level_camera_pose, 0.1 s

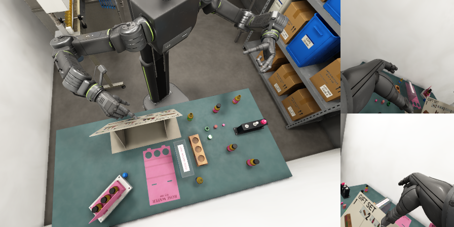R -148 513 222, 66 75 -6, 46 -47 -76, 60, tips 13 -11 103, 13 88 104, 5 36 62, -8 33 56, -17 32 50. L 328 491 424, -85 27 -46, -49 -5 87, 81, tips 13 11 103, 20 -89 104, 5 -89 105, -8 -34 56, -18 -32 50. Base. Camera 853, -1 93 38, 100 1 0
R463628306566575494546453424060t500500500i500500500m500500500r500500500l500500500 L582623356415527454451495587081t500500500i500500500m500500500r500500500l500500500 B500500500

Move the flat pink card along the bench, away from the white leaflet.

R463628305566575494546453424060i500501500r500500499 B491442516
